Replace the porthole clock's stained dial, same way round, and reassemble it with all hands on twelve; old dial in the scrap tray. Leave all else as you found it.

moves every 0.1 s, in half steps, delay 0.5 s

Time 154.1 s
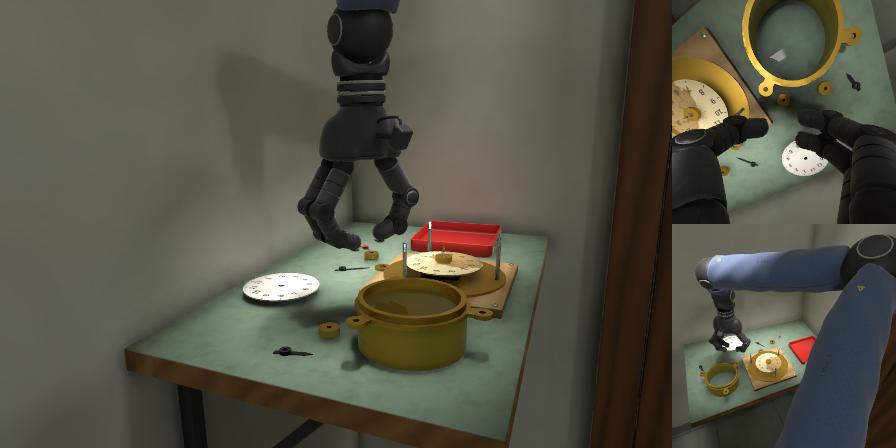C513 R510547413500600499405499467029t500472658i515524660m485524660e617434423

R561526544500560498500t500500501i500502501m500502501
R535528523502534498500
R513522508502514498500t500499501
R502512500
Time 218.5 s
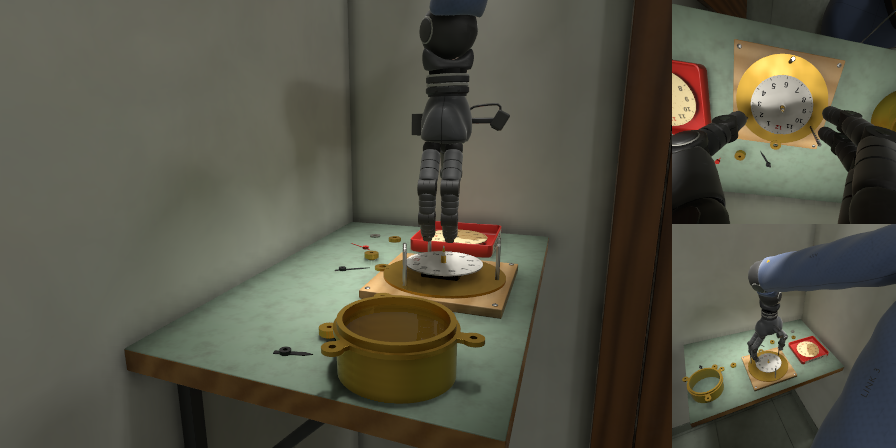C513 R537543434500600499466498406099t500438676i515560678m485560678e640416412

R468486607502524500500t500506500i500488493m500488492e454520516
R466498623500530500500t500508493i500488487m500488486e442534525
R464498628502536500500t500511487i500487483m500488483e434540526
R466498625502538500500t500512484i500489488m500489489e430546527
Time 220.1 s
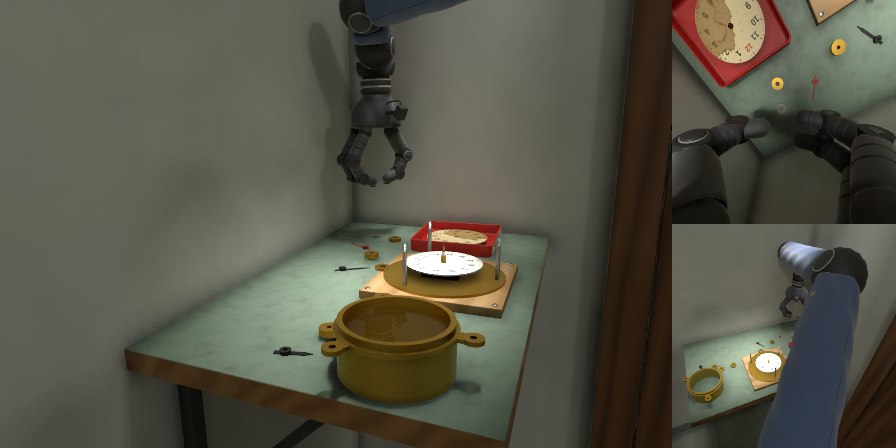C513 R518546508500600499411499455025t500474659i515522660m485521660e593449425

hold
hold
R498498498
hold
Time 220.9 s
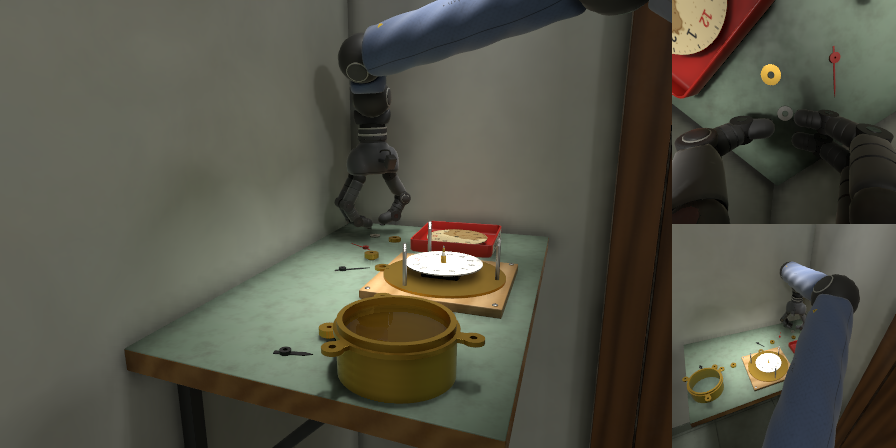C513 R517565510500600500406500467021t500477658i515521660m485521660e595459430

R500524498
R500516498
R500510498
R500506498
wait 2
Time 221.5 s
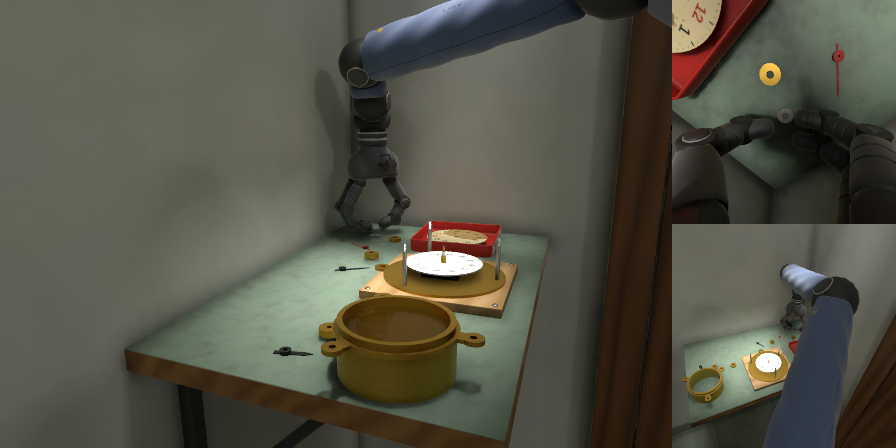C513 R517568511500600500406500467021t500477658i515521660m485521660e595461431

Rt500505501i500496501m500496501
hold
Rt500504500i500495500m500495500
Rt500504500i500495500m500495500
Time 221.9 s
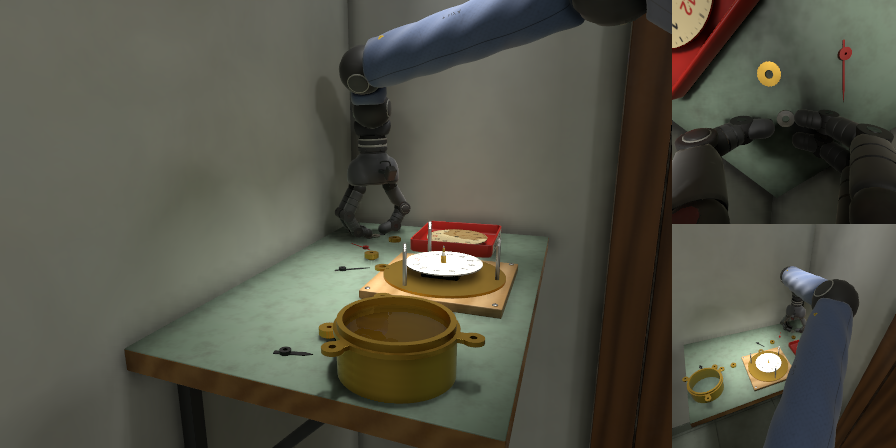C513 R518570511500600500406500467021t500477658i515521660m485521660e595462431

Rt500498500i500499500m500495500
Rm500495500
Rm500495500
Rt500499500m500495500
Rm500495500
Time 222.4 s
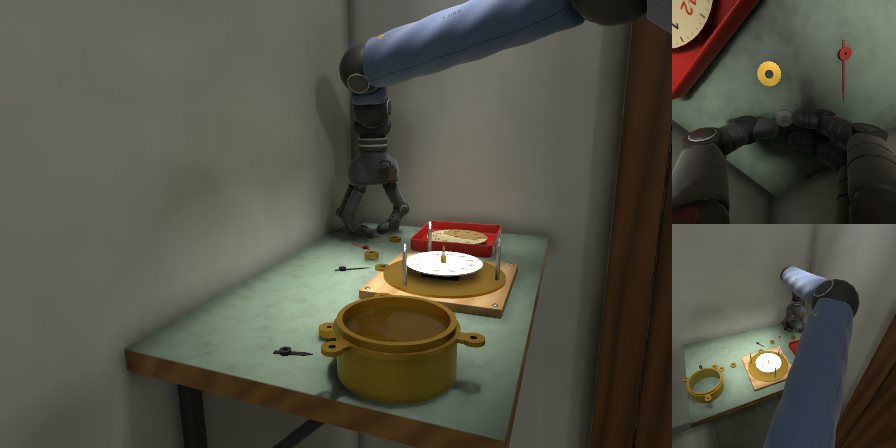C513 R518570511500600500406500467012t500482659i515517660m485516660e595462431

Rt500503499i500498499m500500499
Rt500504499i500497499m500500499
hold
R501496496
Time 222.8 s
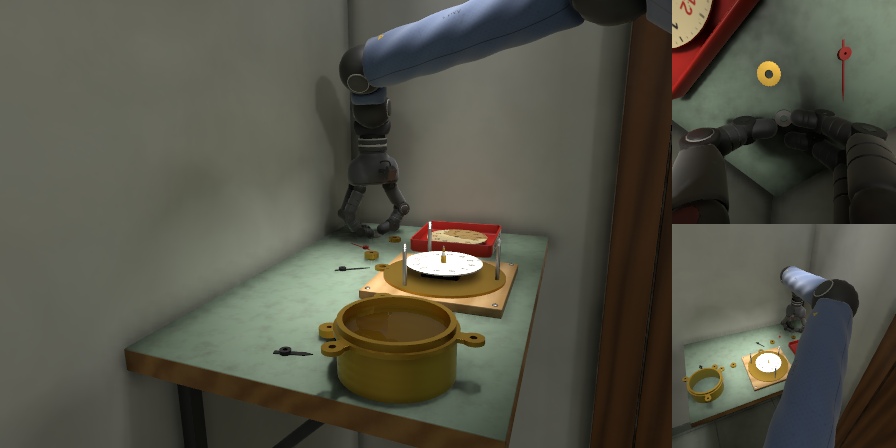C513 R517570511500600500406500467011t500480659i515517660m485510660e595462431

R499492496
R498486498
R498478498
R501478496
R501482496
R500490498
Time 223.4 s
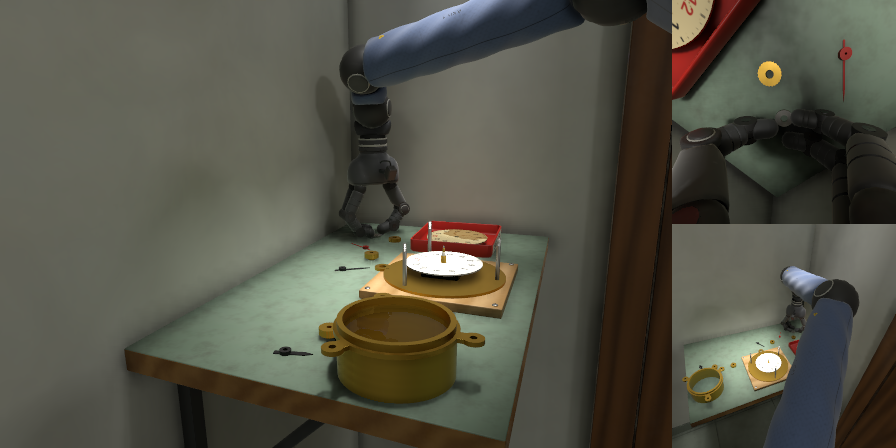C513 R518570511500600500406500467008t500482659i515517660m485509659e596462431

hold
hold
hold
hold
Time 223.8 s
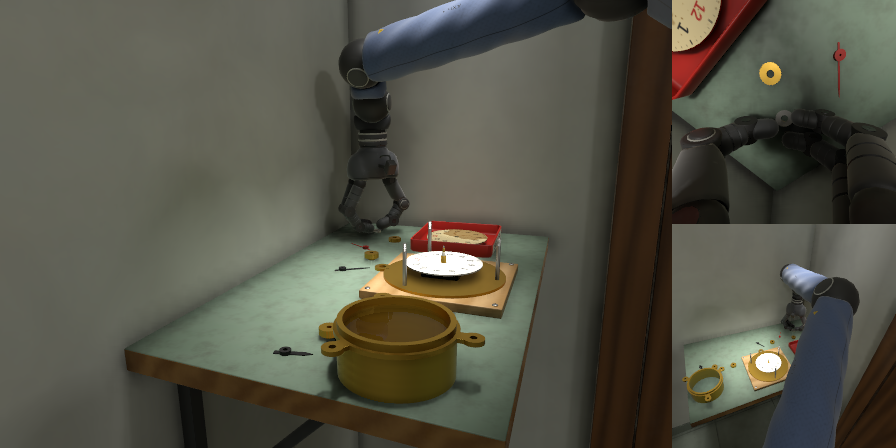C513 R518567511500600500406500467008t500482659i515517661m485509659e596460431

R506482472e514482498
R513468445
R520452418
R525448398
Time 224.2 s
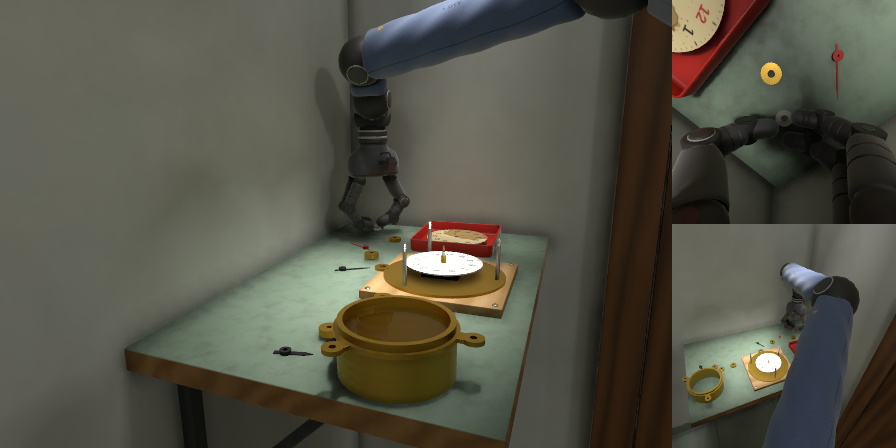C513 R518566511500600500406500467008t500482659i515517661m485509659e595460431

R528446389e581446494
R529446383e578448490
R527448378e572456489
R529454379e568464488
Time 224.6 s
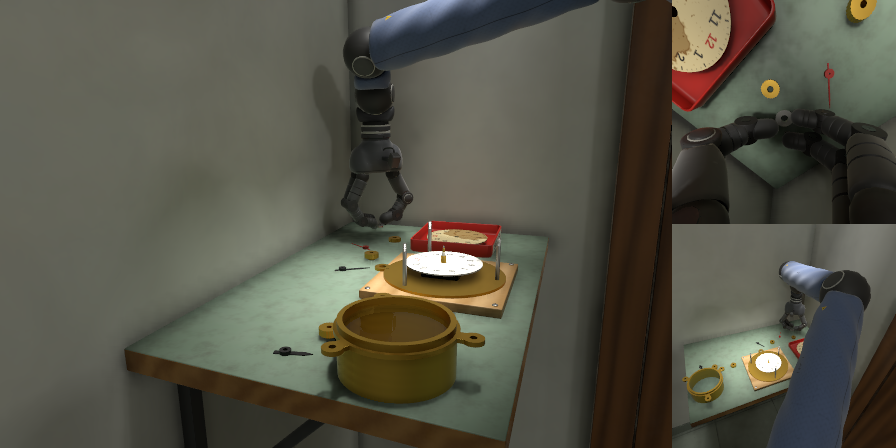C513 R520561501500600501406500467008t500482659i515517661m485509659e605452430

R531468379e564472490
R532482375e559482493
R530494373e555490497
R529502381e547496498
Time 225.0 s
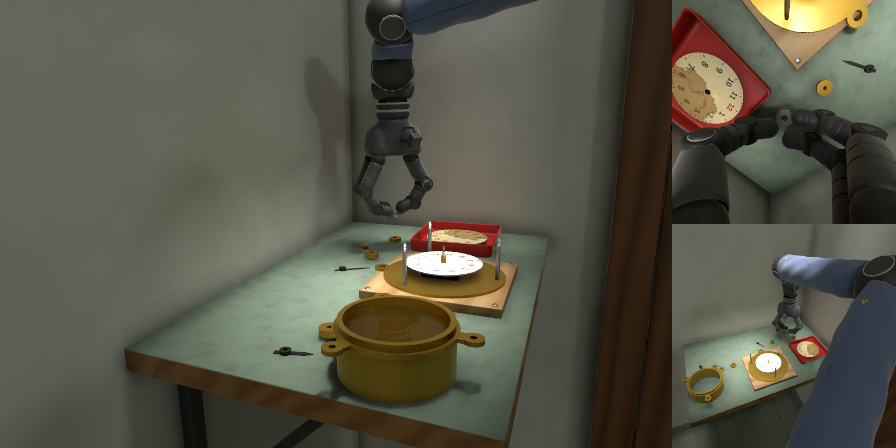C513 R526550477500600501406500467008t500482659i515517661m485509659e624439428

R525516400
R517528426
R508530457
R503524480498500500500
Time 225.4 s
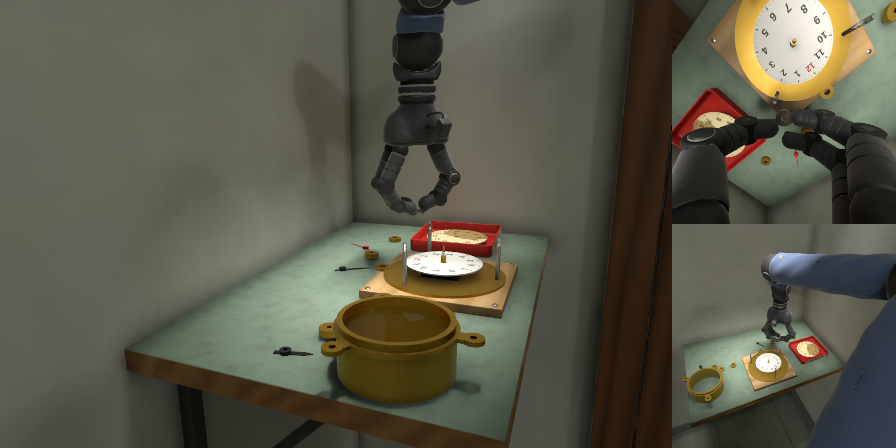C513 R532546452500600501405500467008t500482659i515517661m485509659e637434425

R499512494
hold
hold
hold
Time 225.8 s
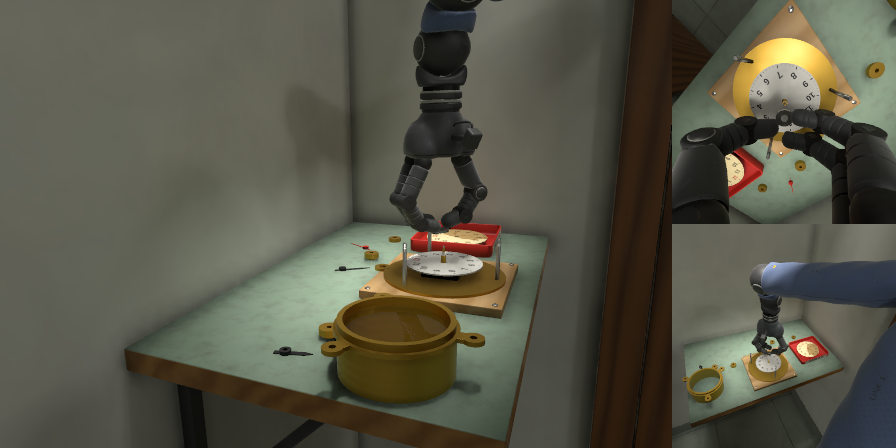C513 R536551436500600501405500467008t500482659i515517661m485509659e642435426

hold
hold
Ri500495498
hold
hold
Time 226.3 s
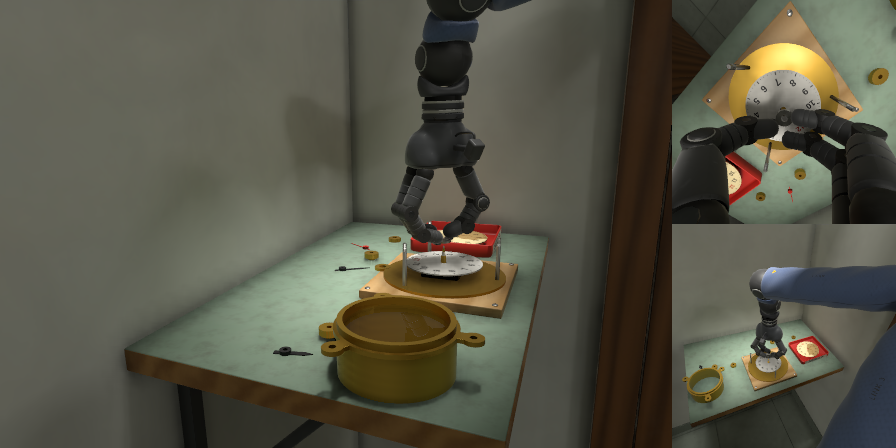C513 R536553436500600500405500467008t500482659i515517661m485509659e642437427

R500504498
R502510500
R502514500
R500512498
R498510498
R498508498
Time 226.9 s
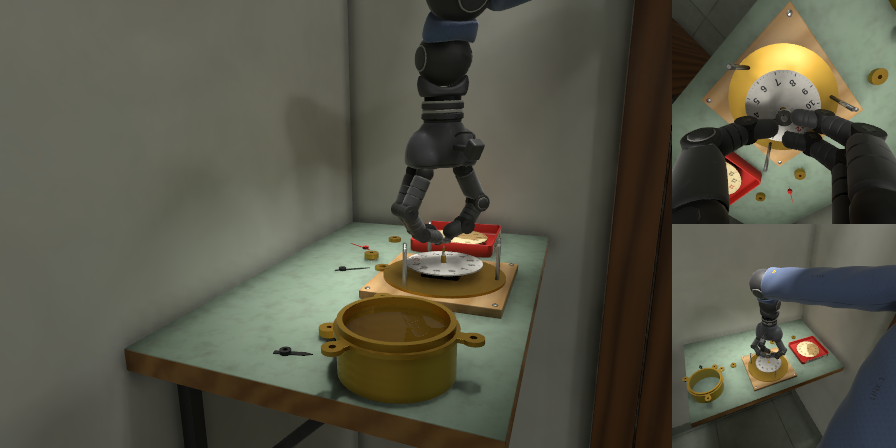C513 R536553436500600500405500467008t500482659i515517661m485509659e642437427

R498504498
R498502498
hold
hold
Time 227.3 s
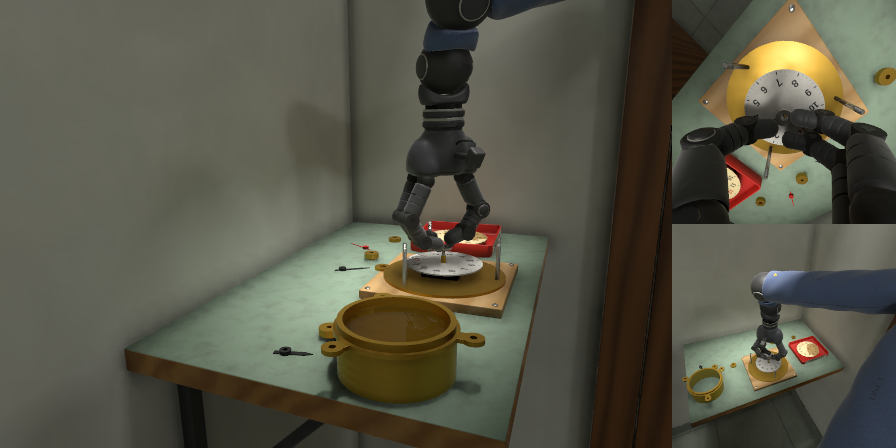C513 R537556436500600500405500467008t500482659i515517661m485509659e642439428

hold
hold
hold
hold
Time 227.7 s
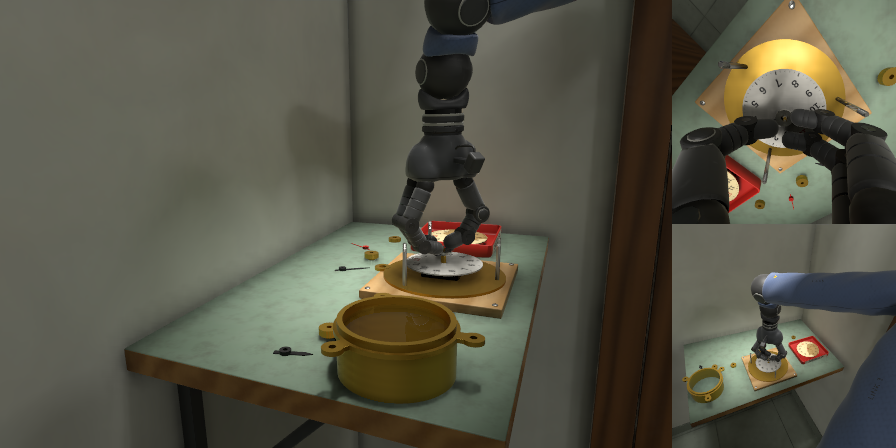C513 R537557436500600500405500467008t500482659i515517661m485509659e642439429

hold
R499502496e498500500
R499508496
R498510498
R500510498
R500508498t500503499i500497499m500499500
R500508498
R501506496
R501504496
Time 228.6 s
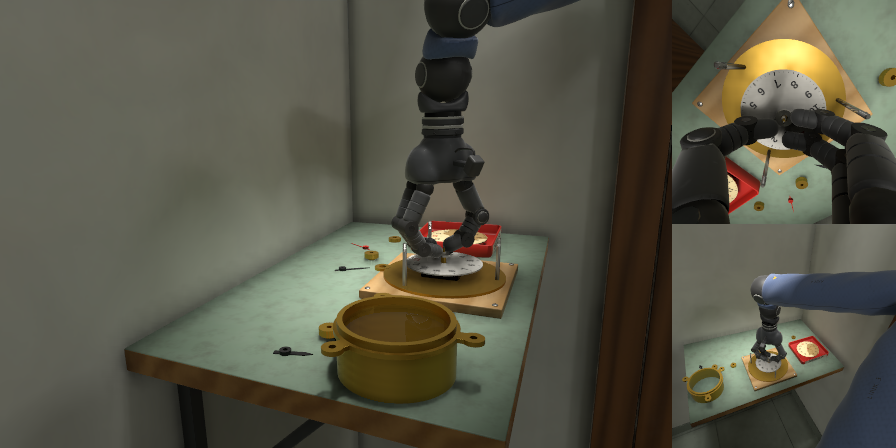C513 R537559436500600500405500467008t500482659i515516660m485509659e641440429

Rt500501500
hold
hold
R500498498500498500500i500498499
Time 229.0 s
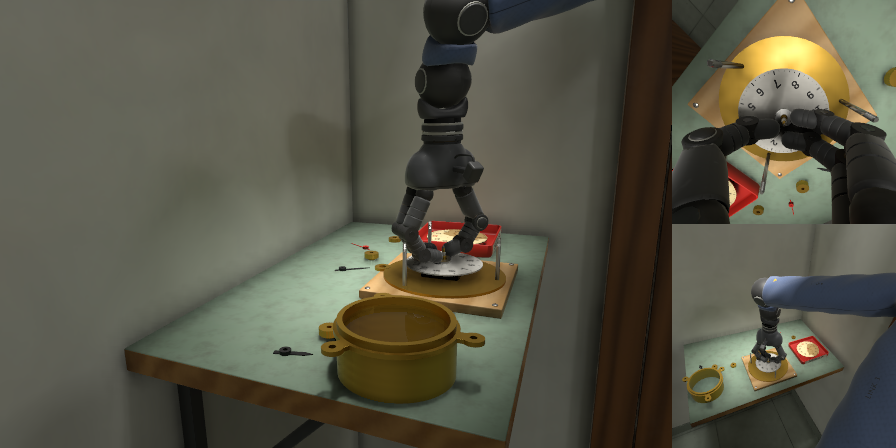C513 R537561436500600500405500467006t500484658i515516661m485508659e641441429

Rt500500499i500499500
Rt500498500i500502500m500502500
Rt500497500i500503500m500503500
R498494498t500495500i500505500m500505500
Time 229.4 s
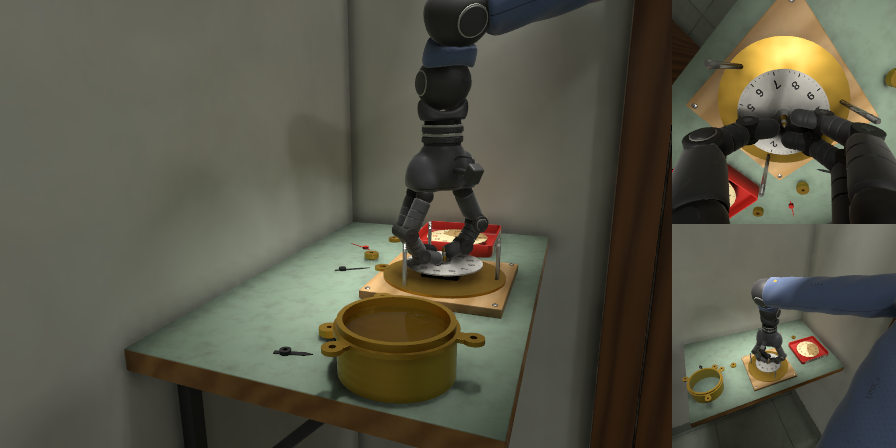C513 R537561436500600500405500467006t500483658i515516661m485508659e641441429

R498488498t500495500i500506500m500511501
R498478498t500497500i500503499
R499470496i500500499
R498462498m500504500
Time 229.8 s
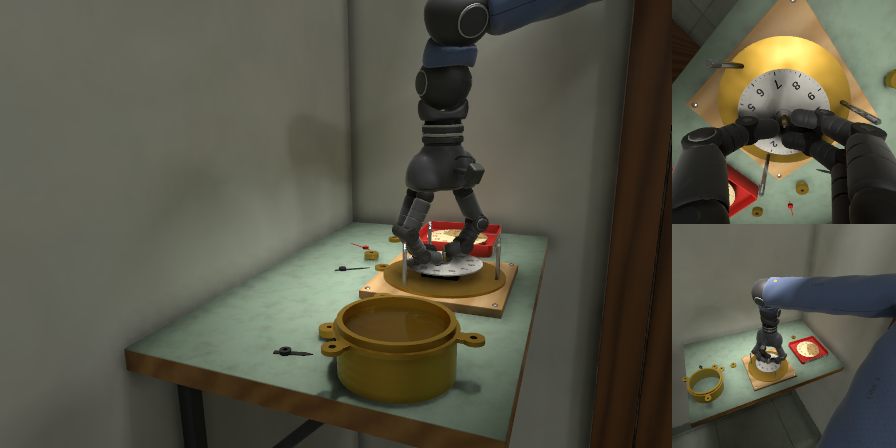C513 R537561436500600500406500467009t500482658i515518661m485509659e641441429

R498462498m500502500
R498476498
hold
hold
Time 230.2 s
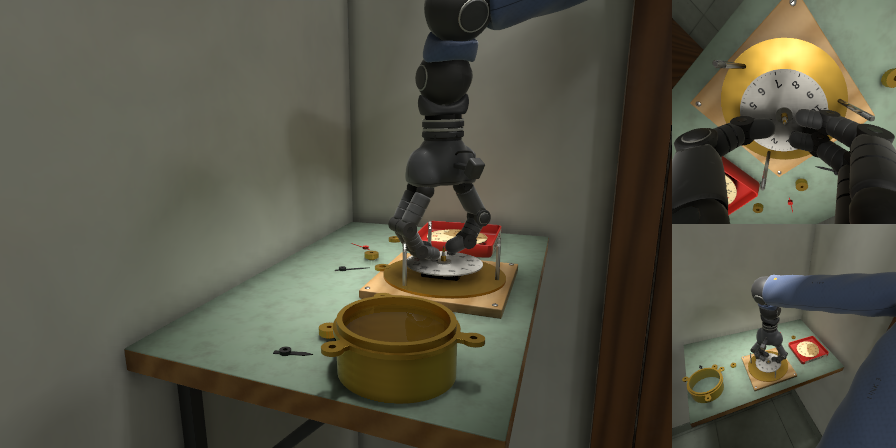C513 R537558436500600500406500467021t500478658i515522660m485519660e642439428

R497478512t500498500i500501500m500502500e495486493
R494460531500494500500
R488460565500484500500t500499500
R484478595500474498500
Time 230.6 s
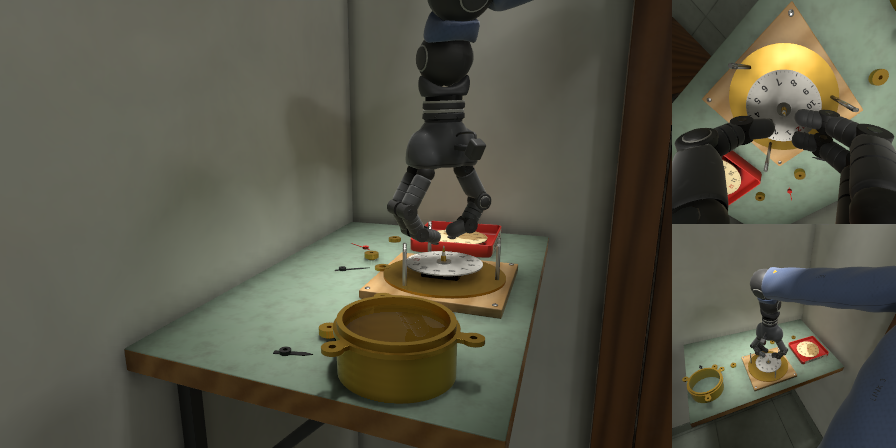C513 R537553436500600500406500467021t500477658i515522660m485521660e643437427

R479490616500468498500e456500498
R477496620502462500500e448500497
R478496622502458500500e442504499
R479498620502456500500e433510502
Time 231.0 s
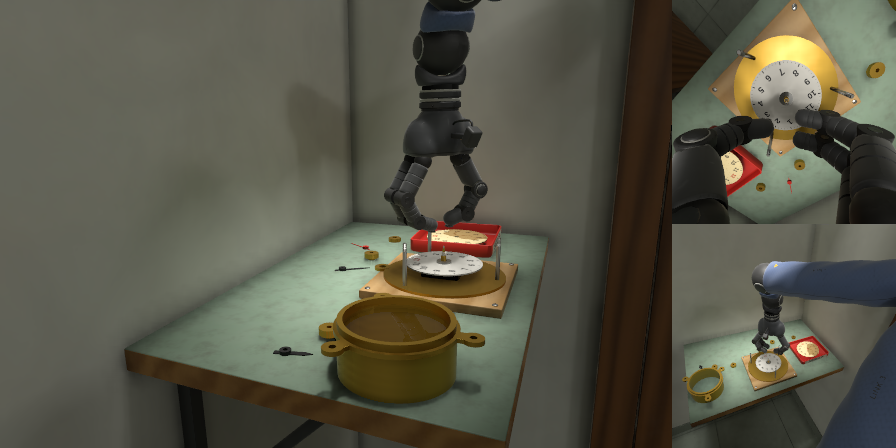C513 R535547446500600500409500459024t500476658i515522660m485523660e641434425

R479500620502456500500e425514501
R479508618504456501500e419522502
R483534603504460501500e426538509
R486560579504464501500e445560523
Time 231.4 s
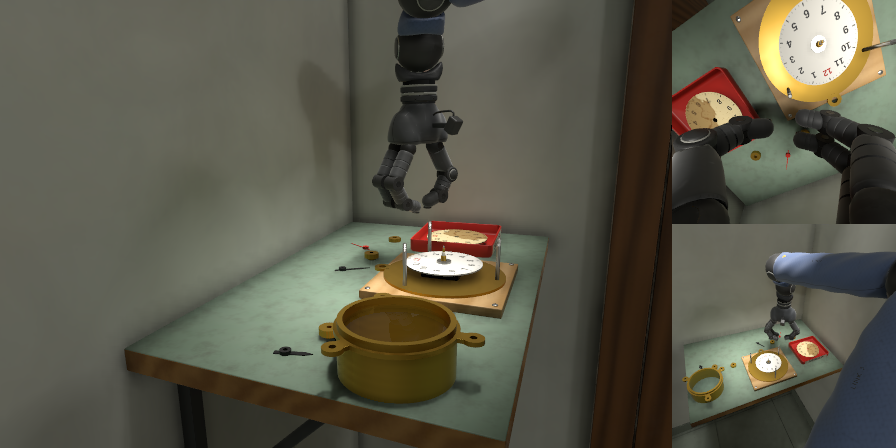C513 R532546468500600499421500439024t500476658i515522660m485523660e631434425

R492574543504472501500e474572533
R496570516504482501500
R500550500504490501500
R498528498
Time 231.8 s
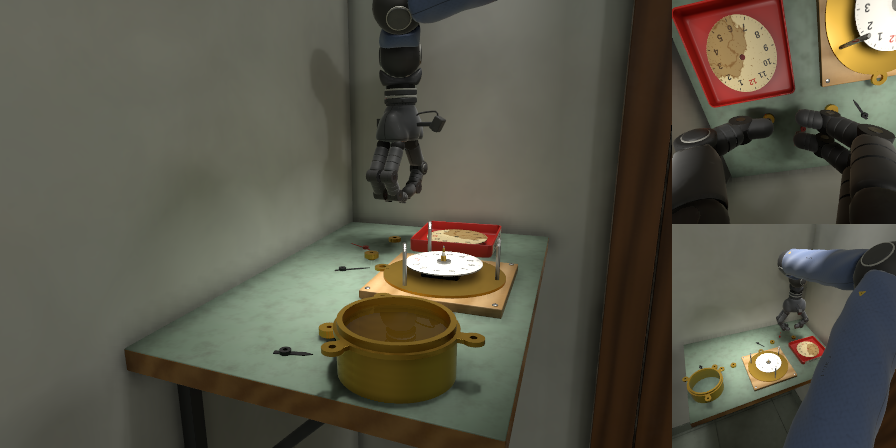C513 R528549492500600499443499418024t500476658i515522660m485523660e615438425

hold
R499504496500500500500
hold
hold
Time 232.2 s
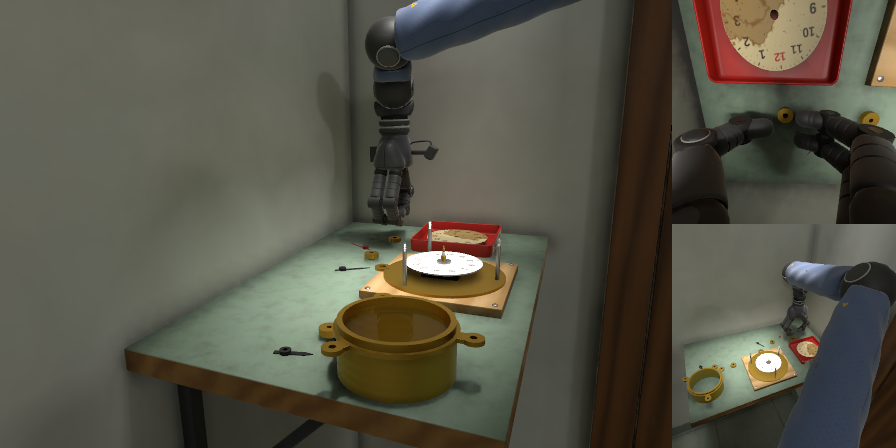C513 R527563499500600500456500410024t500476658i515522660m485523660e613448430

hold
R500508498
R500518498
R500522498
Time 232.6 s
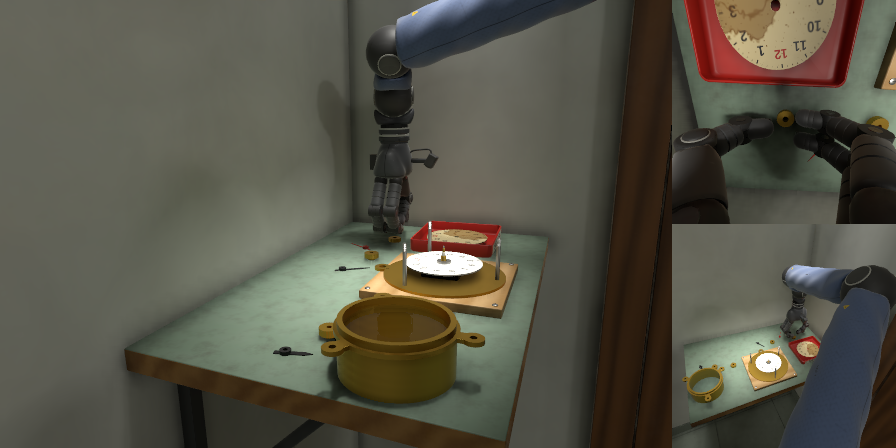C513 R527565499500600500457500410024t500476658i515522660m485523660e613449431

R498516498
R498510498
R498506498
R500502498
hold
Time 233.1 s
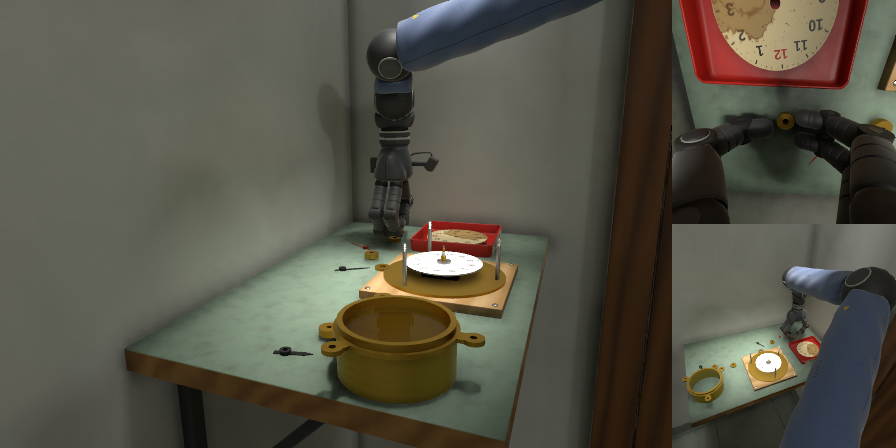C513 R527568499500600500457500410024t500476658i515522660m485523660e613451432

Rt500505500i500496500m500496500
Ri500495500m500495500
Rt500505500
Ri500495500m500495500
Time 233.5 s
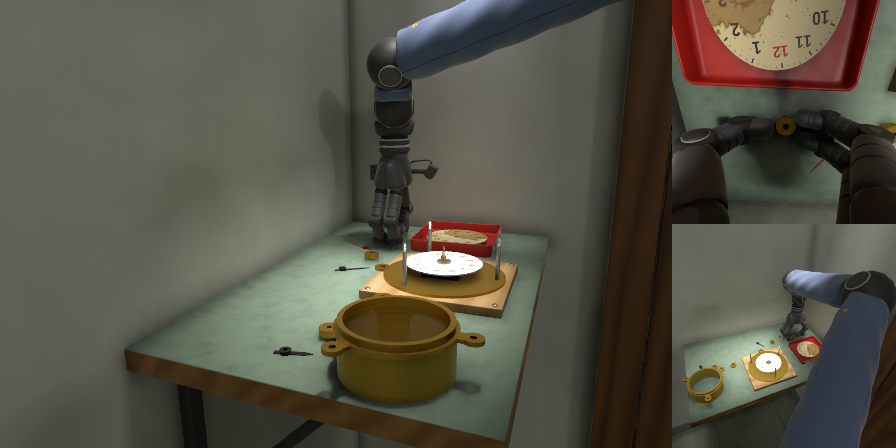C513 R527570499500600500457500410024t500476658i515522660m485523660e613452432

Rt500498500i500495500m500500501
Rt500499499i500499499m500499499
Rt500502498i500499498m500498498
Rt500505497i500498498m500497498
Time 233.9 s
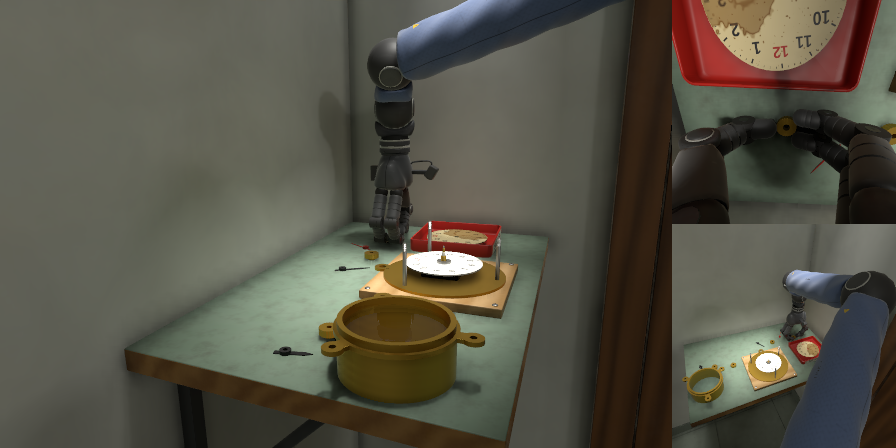C513 R527570499500600500457500410016t500481658i515518660m485519660e613452432

Rt500503499i500499500m500499500
R498492498t500503500i500498500m500498500
R498486498
R498480498t500503499i500497499m500497499
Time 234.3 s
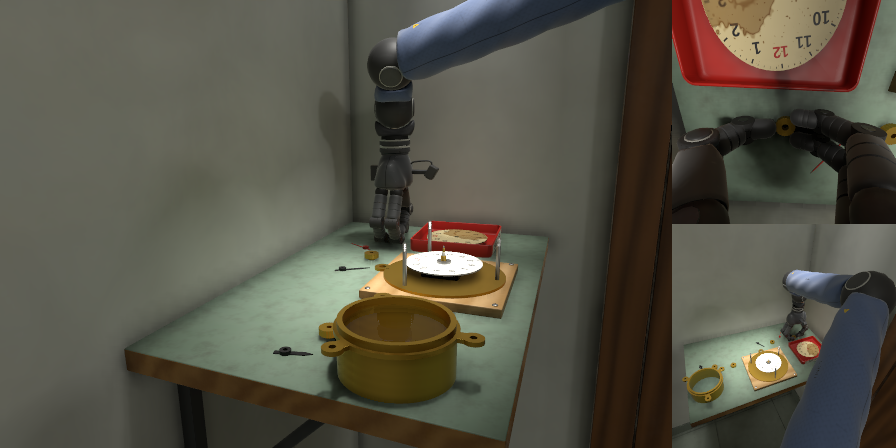C513 R527570499500600500457500410015t500480658i515517659m485518659e613452432

R499478496i500496498m500496498
R501480496t500504498
R500484498
Rt500504499
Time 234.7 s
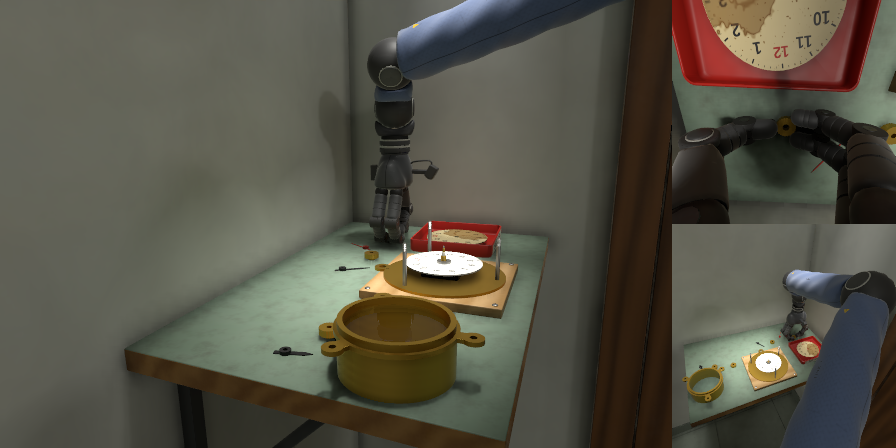C513 R527569499500600500457500410014t500481658i515517660m485518660e613452432

hold
hold
R499470496500482500500i500495498m500495498
R499442494500462500500t500504498e494474487
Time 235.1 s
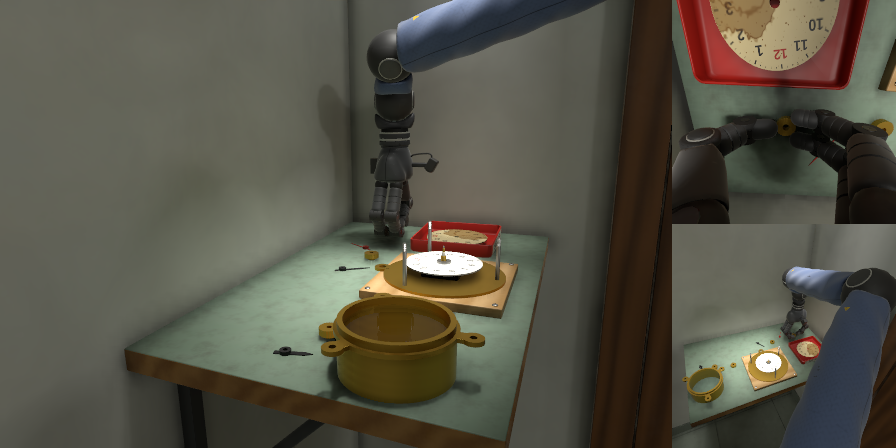C513 R527566499500600500457500410014t500481658i515517660m485518660e613450431

R500422488500442500500e496462481
R502424482500428500500
R504434466500414500500
R507450444500404500500
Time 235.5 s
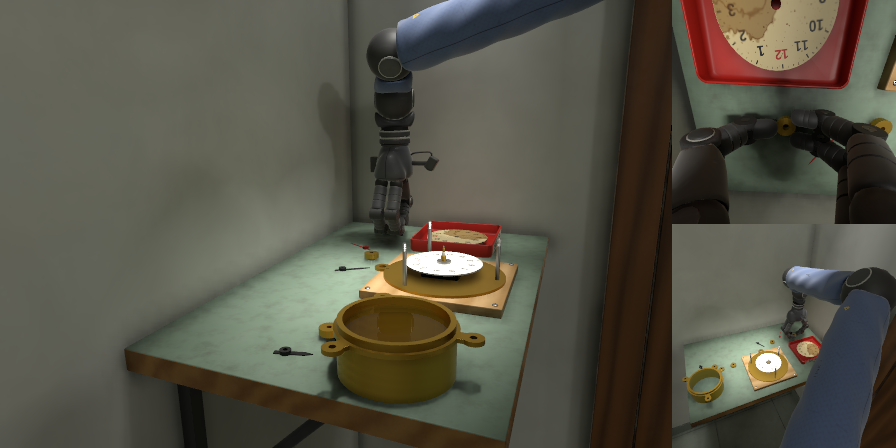C513 R527565499500600500461500408014t500481658i515517660m485518660e613449431

R509472427500400498500
R512486423500400498500
R512494425498400500500e518448466
R512496425498400500500e515448464
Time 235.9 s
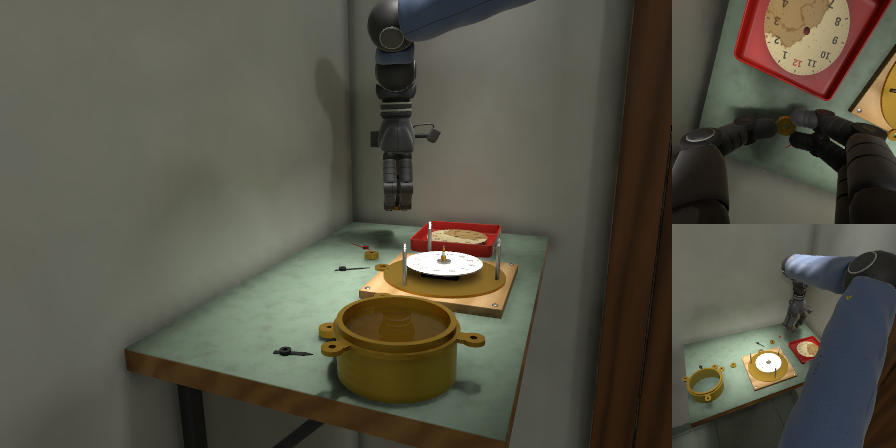C513 R528550495500600500510500400014t500481658i515517660m485518660e614437425

R510498425498398500500e511452463
R510498425498398500500e509454463
R511496427498400500500
R511496427500400500500
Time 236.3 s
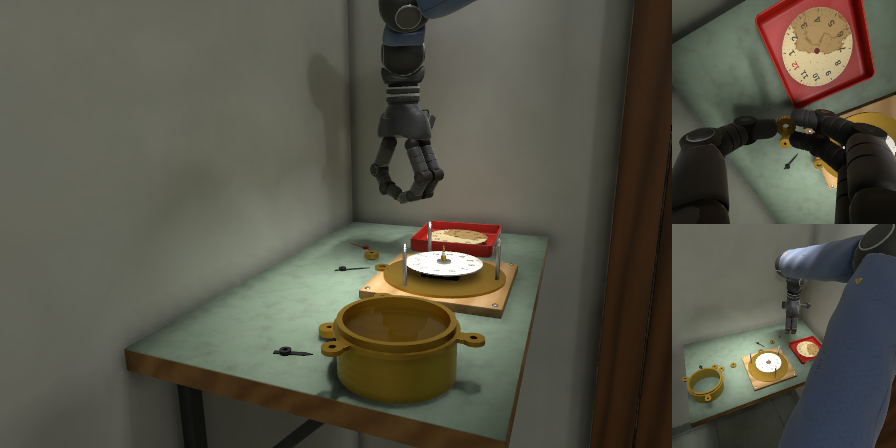C513 R530546480500600501573500432014t500481658i515517660m485518660e619424417

R512498425500400500500
R510498421498398500500
R511498417498400500500e517474476
R513500415498404500500e547508514
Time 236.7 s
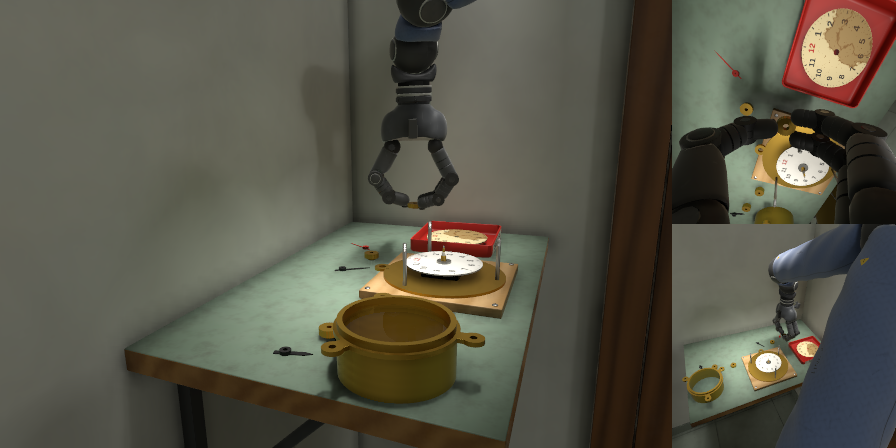C513 R532546465500600500600500499014t500481658i515517660m485518660e621413408

R514510421498412500500e561538546
R513524429498424500500e555556561
R507528448498446500500e534552553
R502524472498472500500e510534532
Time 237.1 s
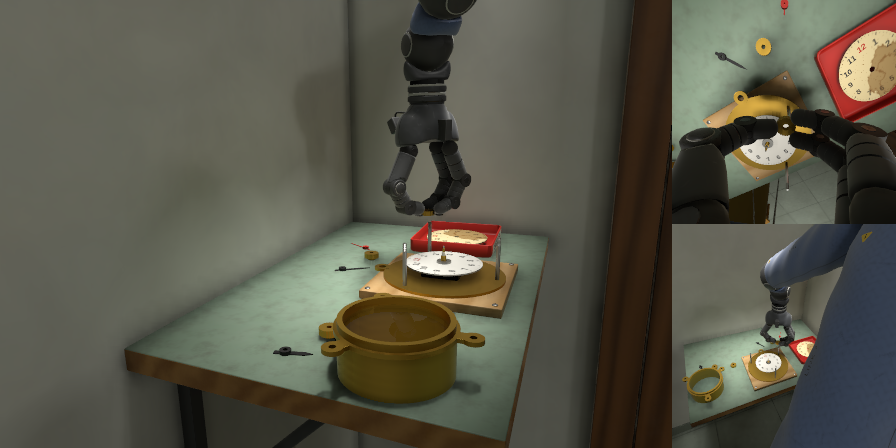C513 R535546449500600501575499567014t500481658i515517660m485518660e623404400

R498516488500488498500e498518516
Re497510508
hold
R500496498498502500500
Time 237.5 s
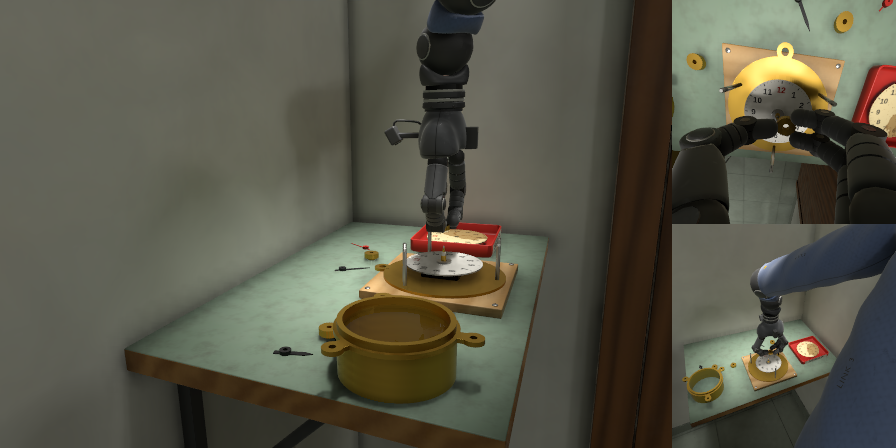C513 R537551435500600500530500595014t500481658i515517660m485518660e634412409

R500498498
hold
hold
hold
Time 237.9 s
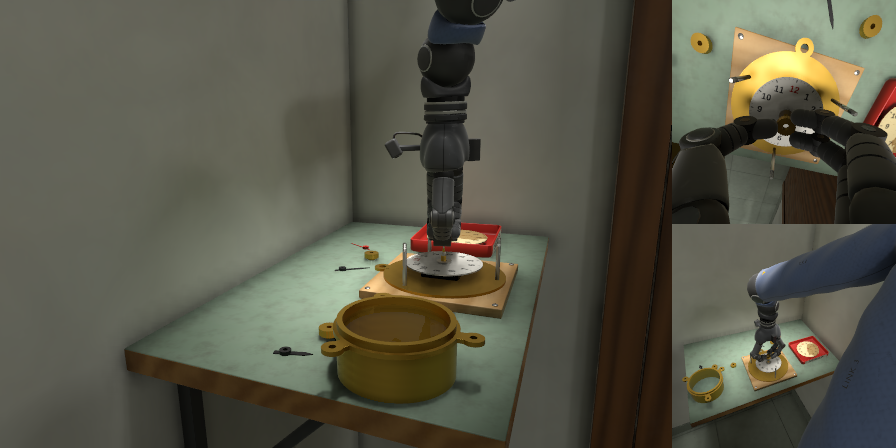C513 R537553433500600501525499597014t500481658i515517660m485518660e634414410

R498502498
R498506500
R498510500
R500510498502500500500
R501510496t500504499i500495497m500495497
